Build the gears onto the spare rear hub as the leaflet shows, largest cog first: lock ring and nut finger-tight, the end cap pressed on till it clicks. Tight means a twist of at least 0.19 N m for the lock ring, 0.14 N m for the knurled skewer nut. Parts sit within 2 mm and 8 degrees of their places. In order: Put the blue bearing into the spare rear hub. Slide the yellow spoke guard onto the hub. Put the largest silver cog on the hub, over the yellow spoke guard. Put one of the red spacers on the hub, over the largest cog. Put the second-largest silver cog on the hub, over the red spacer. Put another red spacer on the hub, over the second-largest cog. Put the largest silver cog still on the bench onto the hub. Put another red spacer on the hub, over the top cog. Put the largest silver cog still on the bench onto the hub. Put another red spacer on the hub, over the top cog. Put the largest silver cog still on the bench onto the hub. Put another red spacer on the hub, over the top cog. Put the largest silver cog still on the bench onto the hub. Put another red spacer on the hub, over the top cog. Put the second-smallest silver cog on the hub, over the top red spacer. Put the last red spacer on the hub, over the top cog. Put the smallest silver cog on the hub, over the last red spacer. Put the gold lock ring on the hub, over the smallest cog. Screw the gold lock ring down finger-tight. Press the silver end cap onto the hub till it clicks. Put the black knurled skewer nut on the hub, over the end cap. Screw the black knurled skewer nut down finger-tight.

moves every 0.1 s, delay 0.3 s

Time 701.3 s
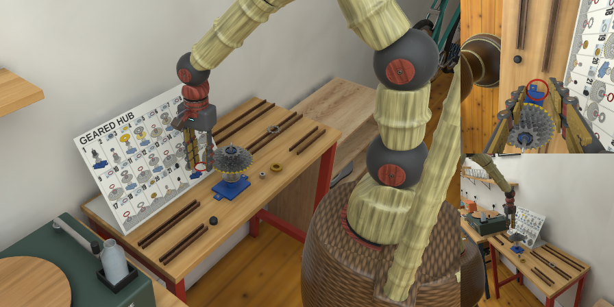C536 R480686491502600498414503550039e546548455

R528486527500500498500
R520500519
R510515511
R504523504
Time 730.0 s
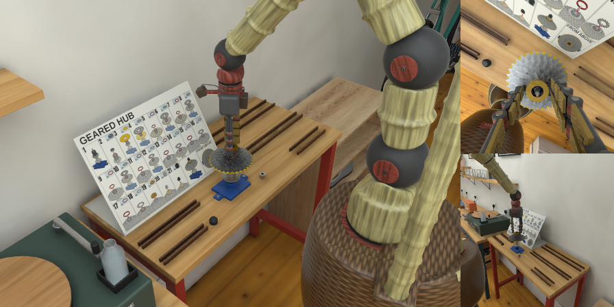C536 R499687509500600500501500600049e556545461

R501499500500448500500
R501499500500448500500
R501498500499448500500
R501498499500448499500
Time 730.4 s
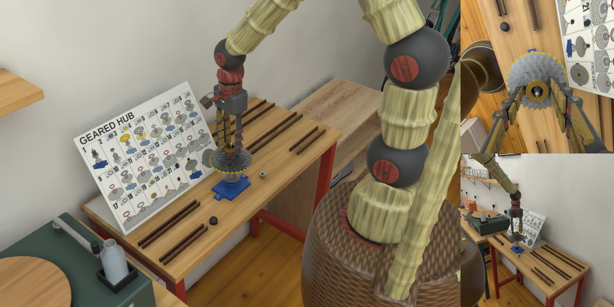C536 R499687509500600501430500571049e556545460

R501499500500448500500
R501499499500448500500
R501498500500448500500
R501498500500447500500
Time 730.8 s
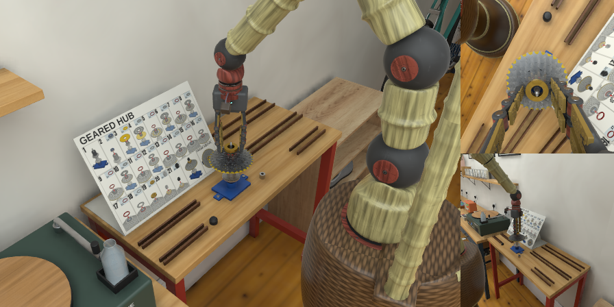C536 R499687509500600500400500501049e556545461

R501499500500448500500
R501499499500448500500
R501499499500448500500
R501498499500448500500
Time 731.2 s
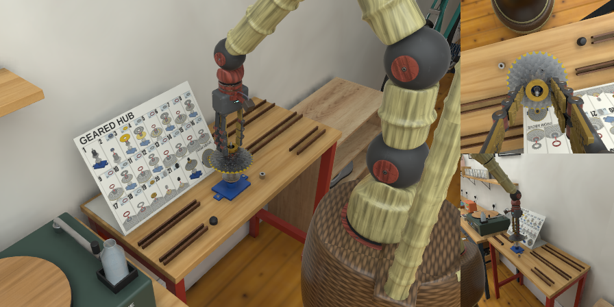C536 R499687509500600500429500430049e556545461

R501498500500448500500
R501499500500448500500
R501499500500448500500
R501499499500448500500
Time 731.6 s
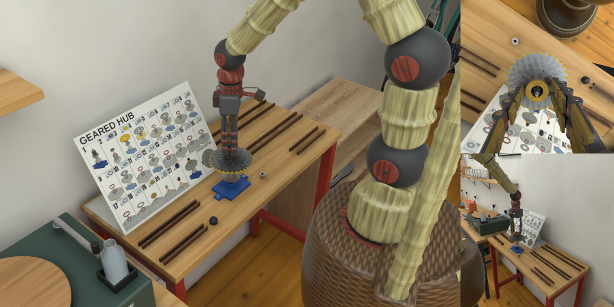C536 R499687509500600500498500400049e556545460

R501498499500448500500
R501498499500448500500
R501498500500448500500
R501499500500459500500
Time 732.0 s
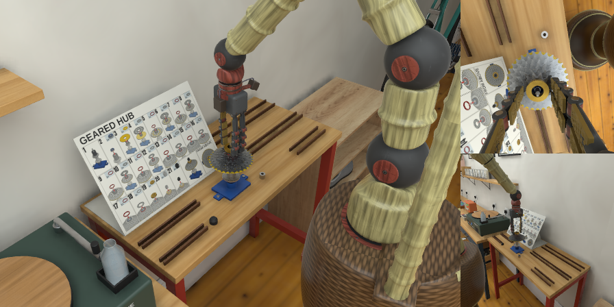C536 R499687509500600500569500428049e556545461

R501499500500480500500
hold
hold
R501498499500501500460
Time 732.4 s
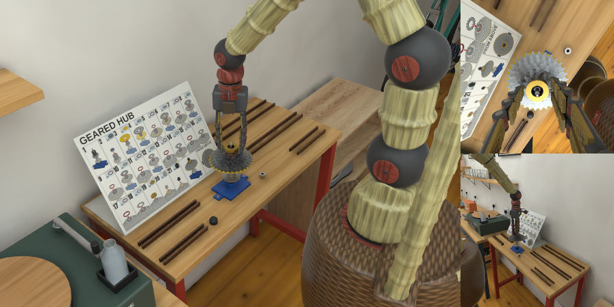C536 R499687509500600500600500492049e556545461

R501498499500500500460
R501499500500500500460
R501499500
R501499500500500500460
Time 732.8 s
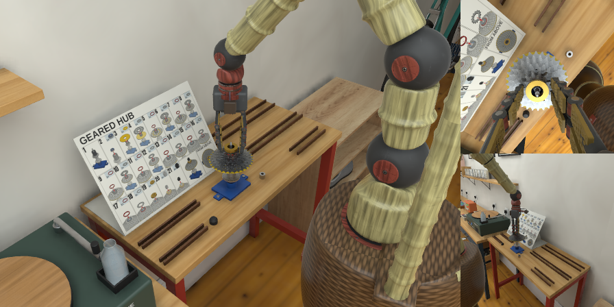C536 R499687509500600500600500496049e556545461

R501498499500500500460
R501498499500500500490
R501498499500500500490
R501498499500500500490
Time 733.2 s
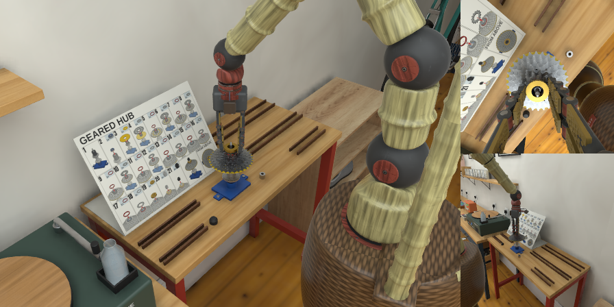C536 R499687509501600500600500496039e556545461

hold
R501498499500504500500
R501498499500522500500
R501498499500541500500
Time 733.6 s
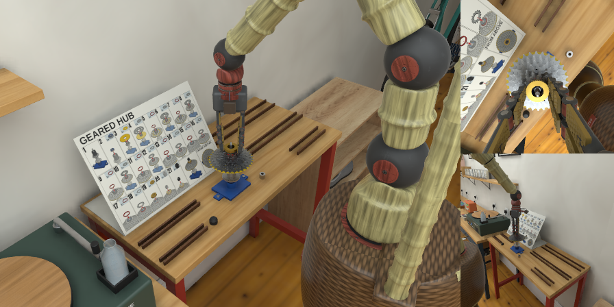C536 R499687509501600500600499496038e556545461

R501498499500550500500
R501498499501552500500
R501498499501553500500
R501498499500552500500
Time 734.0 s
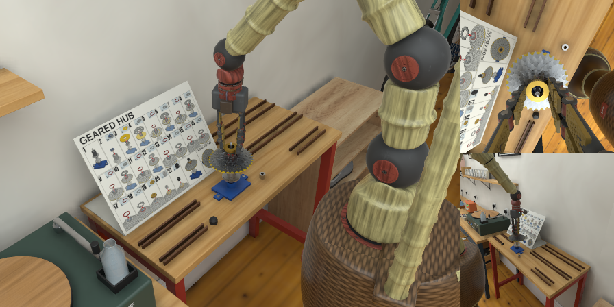C536 R499687509500600500594500465038e556545461

R501498499500552501500
R501498499501552501500
R500498499501552500500
R500498499501553500500
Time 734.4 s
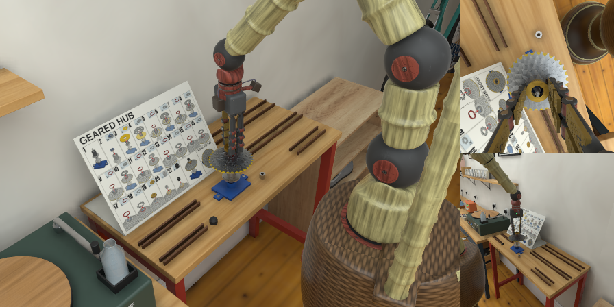C536 R499687509501600500542500409038e556545461

R500498499501553500500
R500498499501552500500
R500498499501552500500
R500498500501552500500
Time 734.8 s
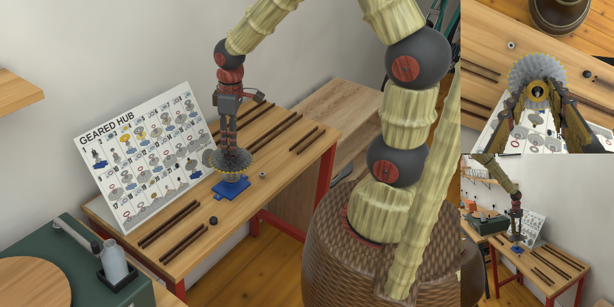C536 R499687509501600500466500406038e556545461

R500498500501552500500
R500498500501552500500
R500498500501552500500
R500498500501552499500
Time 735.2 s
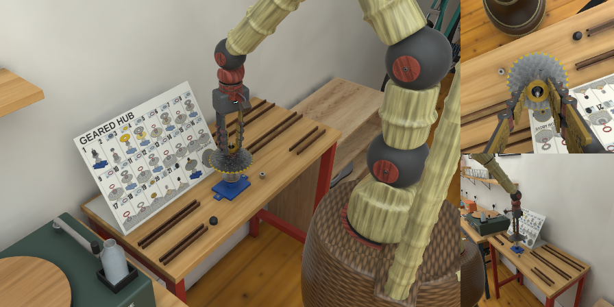C536 R499687509500600499409500458038e556545461

R500498500500553499500
R500498500500553500500
R500498500500552500500
R501498500500552500500
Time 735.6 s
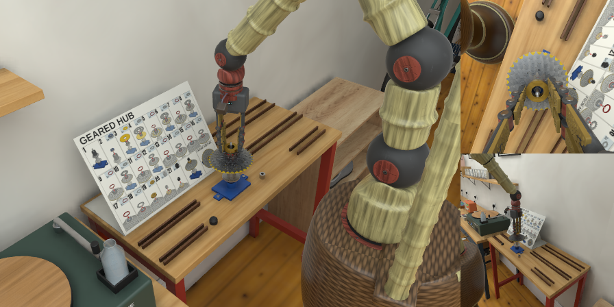C536 R499687509500600500406500534038e557545460

R501498500500552500500
R501498500500552500500
R501497500500552500500
R501497500500549500500
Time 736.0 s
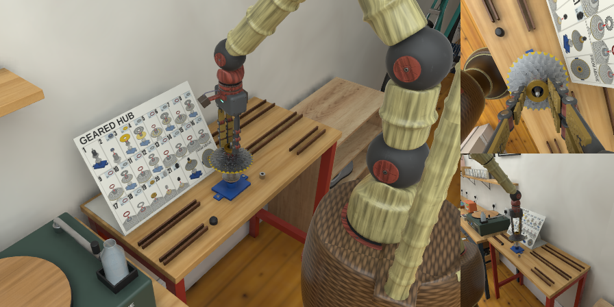C536 R499687509500600500457500591038e556545460

R501497500500531500500
R501497500500511500500
hold
hold
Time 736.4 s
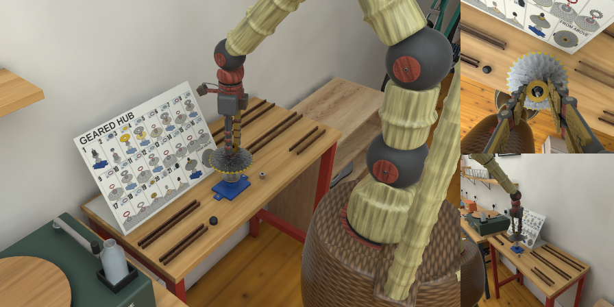C536 R499687509500600500532500595038e557545460

hold
R501497500500500500514
R501497500500500500511
hold
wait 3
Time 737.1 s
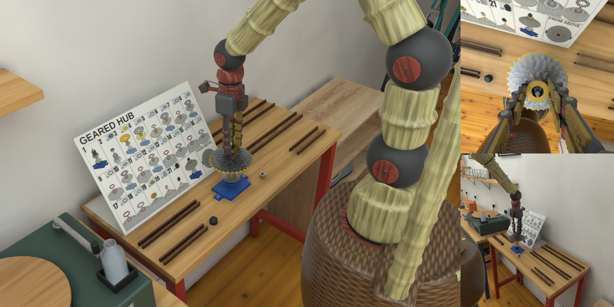C536 R499687509500600500541500591038e557545460

R501500499500497500500
R501499499500478500500
R501499499500459500500
R501498500500450500500
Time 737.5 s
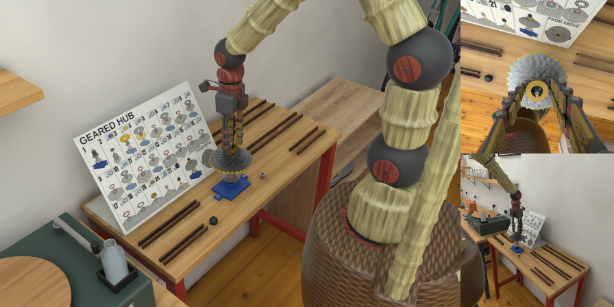C536 R499686509500600500541500591049e557545460

R501499500500448500500
R501499499500448500500
R501499499500448500500
R501498500500447500500
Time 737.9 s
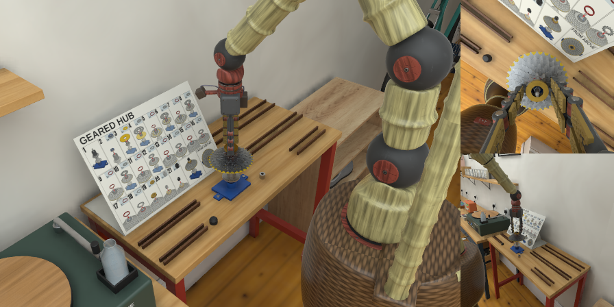C536 R499687509500600500491500600049e557545460

R502498500500448500500
R502498500500448500500
R501499499500448500500
R500499499500448500500
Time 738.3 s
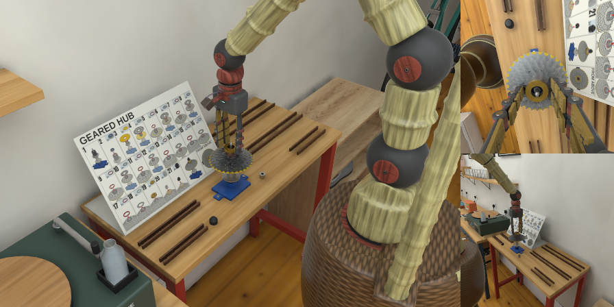C536 R499687509500600501423500564049e557545460

R501499500500448500500
R501498500500448500500
R501498500500448499500
R501498500500448499500
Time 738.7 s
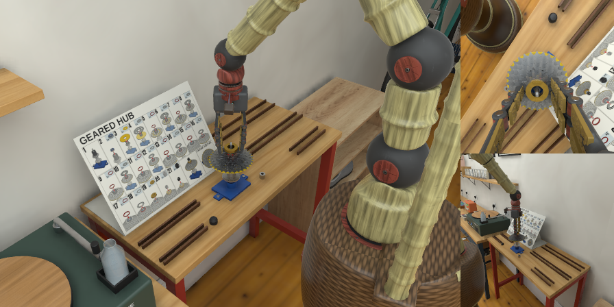C536 R499687509500600501400500491049e557545460

R501499500500448500500
R501499499499448500500
R501498499500448500500
R501498500500448500500
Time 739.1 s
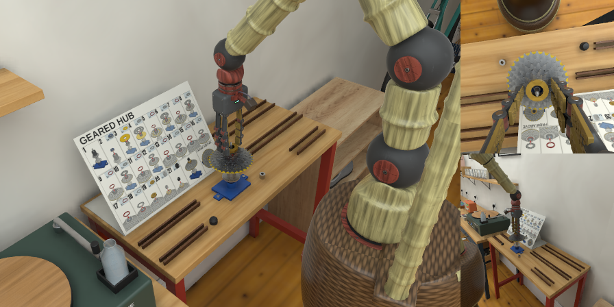C536 R499687509500600501435501424049e557546460

R501499499500448500500
R501499500500448500500
R501499500500447500500
R501498500500447500500
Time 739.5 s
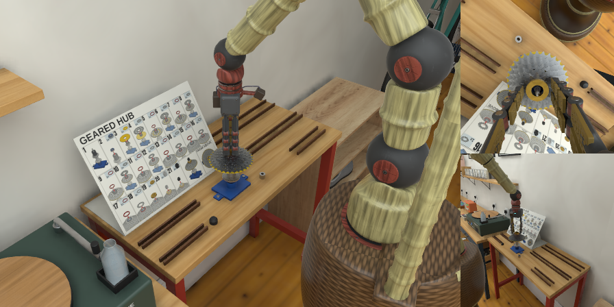C536 R499687509500600500508500400049e557545460

R501498499500448500500
R501498499500448500500
R501499499500452500500
R501499500500470500500
